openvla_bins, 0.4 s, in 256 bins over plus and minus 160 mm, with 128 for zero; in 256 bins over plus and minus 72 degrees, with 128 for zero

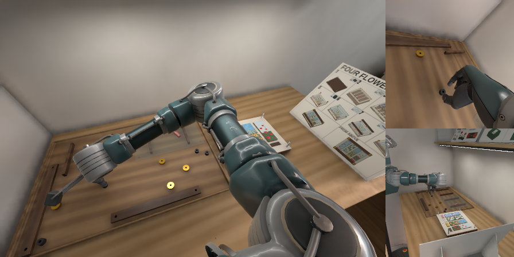R -323 182 531, 0 69 72, -84 -40 38, 13, tips 15 27 124, 15 67 125, 6 43 74, -10 40 66, -21 39 59. Base. Head -38 46. Camera 559, 0 -69 -72

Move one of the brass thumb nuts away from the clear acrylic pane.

149 101 114 128 123 123 65 128 122 127 128 134 128 128 128 128 128 128 128 128 128 128 128 128 128 128 128
